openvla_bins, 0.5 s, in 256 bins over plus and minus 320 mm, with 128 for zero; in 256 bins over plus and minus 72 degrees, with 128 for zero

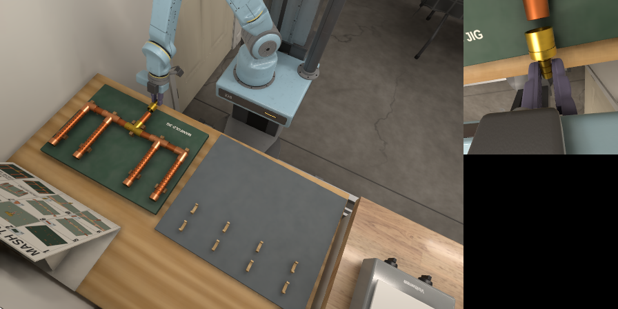R -255 -185 1029, -19 66 73, -88 -44 16, 12. Base. Camera 883, 7 -47 -88

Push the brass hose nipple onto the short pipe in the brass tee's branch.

126 131 130 128 129 130 1 128 128 128
